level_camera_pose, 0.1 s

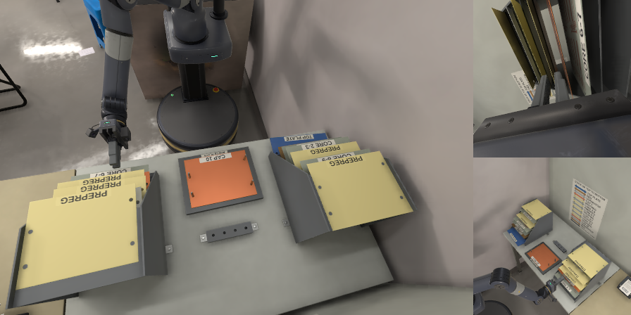R -311 649 295, 23 0 -97, 0 100 0, 12. Base. Camera 798, 7 89 45, 100 -8 0
R422662324523500403500600500012 B500500500

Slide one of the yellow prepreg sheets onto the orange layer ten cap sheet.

R415661320523500403500600500012
